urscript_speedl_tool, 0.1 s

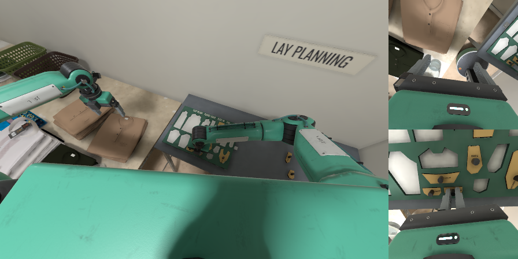R 25 719 280, 0 100 2, 96 0 -29, 11. L -405 497 392, 0 100 0, 100 0 -7, 110. Base. Camera 747, 0 86 52, 100 0 0

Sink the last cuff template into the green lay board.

speedl(in_tool([0.000, 0.000, 0.000, -0.02, -0.01, 0.00]), a=5) # right
rq_move(191) # right
speedl(in_tool([0.000, 0.000, 0.000, 0.00, 0.00, 0.00]), a=5) # left
rq_move(0) # left
set_base([0.000, 0.000, 0.00])
